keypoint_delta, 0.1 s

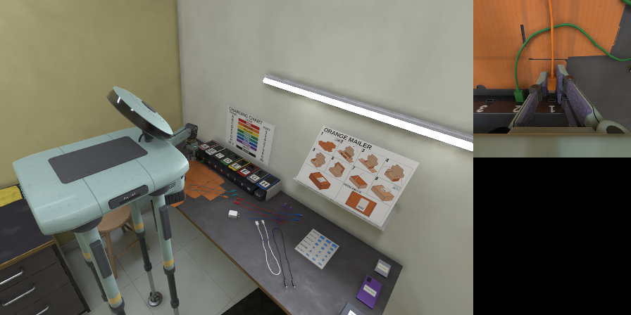R -257 1016 1512, 0 100 -1, -71 0 70, 15. Base. Camera 1808, 4 55 84, 100 -8 0

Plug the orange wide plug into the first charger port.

R502500501489500510510500489 B500500500
